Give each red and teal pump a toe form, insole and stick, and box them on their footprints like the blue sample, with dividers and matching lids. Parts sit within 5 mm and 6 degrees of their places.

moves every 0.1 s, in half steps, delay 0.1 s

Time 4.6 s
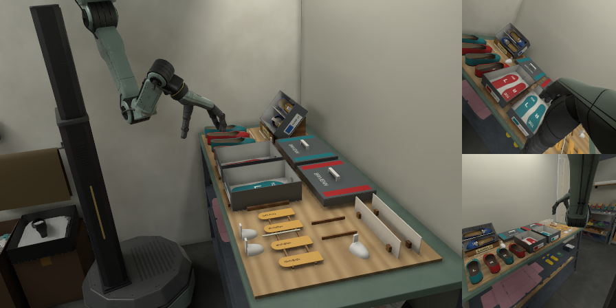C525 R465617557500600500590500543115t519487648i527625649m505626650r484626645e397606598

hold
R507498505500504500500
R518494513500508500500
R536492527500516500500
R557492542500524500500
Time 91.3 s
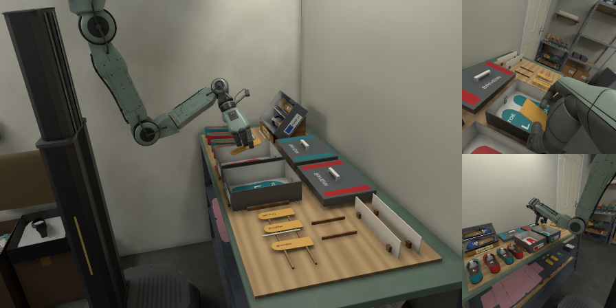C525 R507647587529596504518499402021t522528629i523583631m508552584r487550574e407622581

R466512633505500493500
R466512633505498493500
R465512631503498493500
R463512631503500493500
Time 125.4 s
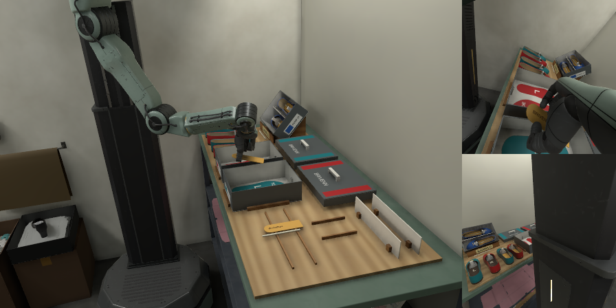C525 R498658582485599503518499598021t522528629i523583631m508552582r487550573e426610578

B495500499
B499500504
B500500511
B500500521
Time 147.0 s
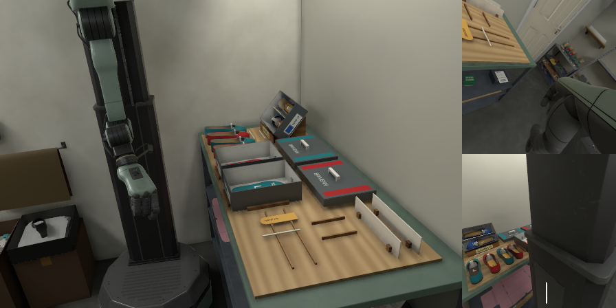C525 R421658487490599491561499421029t522523629i522589630m508552590r486549580e379624591

B521500506
B530500508
B538500510
B545500511
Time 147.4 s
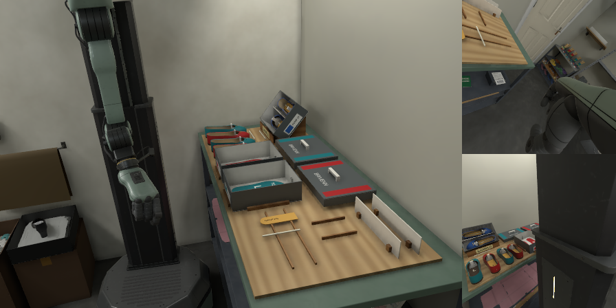C525 R425658477490599491562499422029t522523629i522589630m508552590r486549580e380624583

B550501512
B555501513
B558501513
B560501513
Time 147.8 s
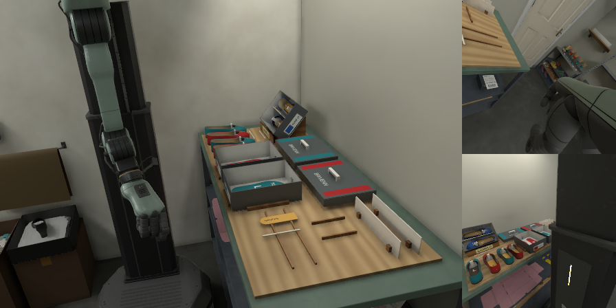C525 R433658457490599490565499424029t522523629i522589630m508552590r486549580e384624562

B561501514
B560501513
B557501513
B554501512
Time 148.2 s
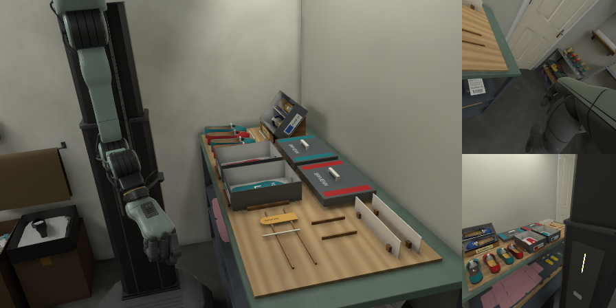C525 R443658433491599490568499427029t522523629i522589630m508553590r486549580e390624536

B549501511
B542500509
B535500507
B527500506
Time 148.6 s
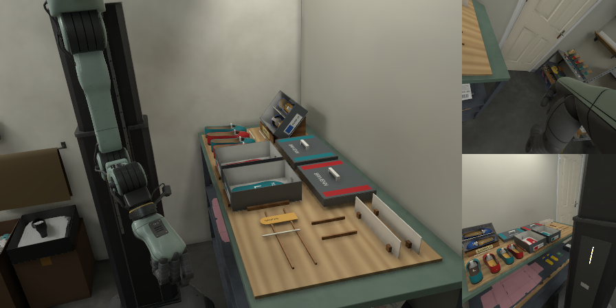C525 R452658414491599490570499429029t522523629i522589630m508553590r486549580e396624515

B518500505
B509500503
hold
hold
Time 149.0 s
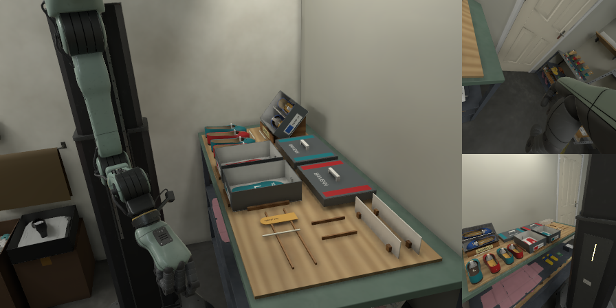C525 R455658409491599490571499430029t522523629i522589630m508553590r486549580e398624507

hold
hold
hold
R505500509500494500500
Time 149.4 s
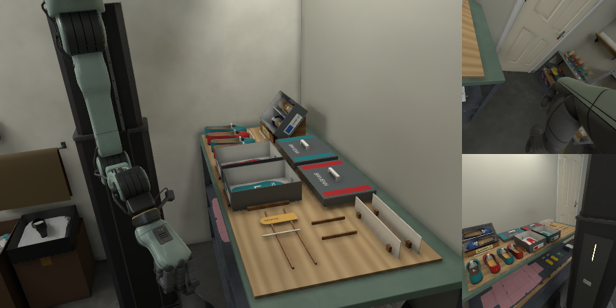C525 R455658409491599490571499430029t522523629i522589630m508553590r486549580e398624507

R514498524500484500500
R524500541502472500500
R533504554502462498500
R540512565502454498500
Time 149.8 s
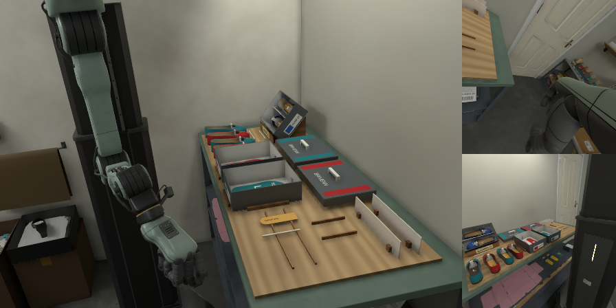C525 R460658417494599489584499445029t522523629i522589630m508553590r486549580e397624509

R545518572504448497500
R546518578504446499500
R546518578504446499500
R548520578506444499500
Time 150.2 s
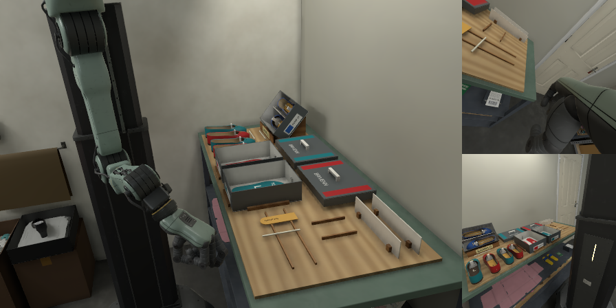C525 R470662434498599489598500482029t522523629i522589630m508553590r486549580e396625512

R548520576506444499500
R548520576506444499500
R550520575504444499500
R550520575504446499500
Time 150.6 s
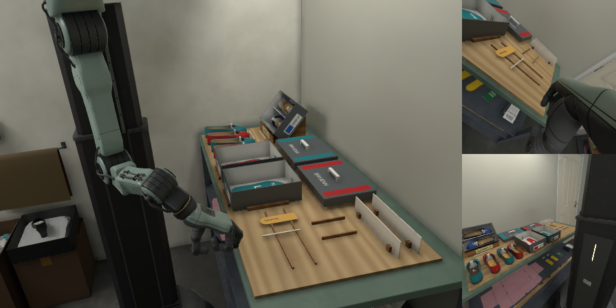C525 R481667451502600491597500525029t522523629i522589630m508553590r486549580e399624509

R548520578506446499500
R548518578506444501500
R548520576504444501500
R550520575504446501500
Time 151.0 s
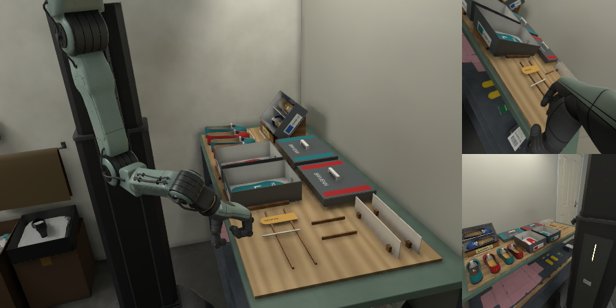C525 R492671468504600495578500562029t522523629i522589630m508553590r486549580e405623505

R550518575504446501500
R550518577502446502500
R550520577502446502500
R550520577503444504500
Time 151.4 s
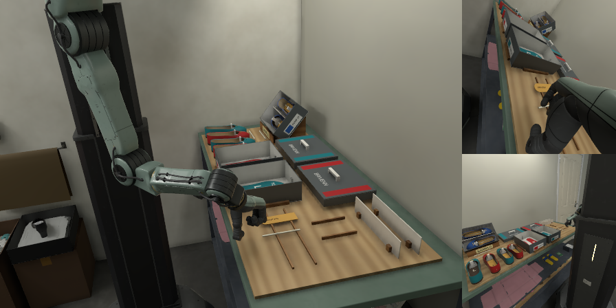C525 R503675485503600498547500588029t522523629i522589630m508553590r486549580e417621501

R550518575503444504500
R550518575502446502500
R550520575502448502500
R545524570500452502500
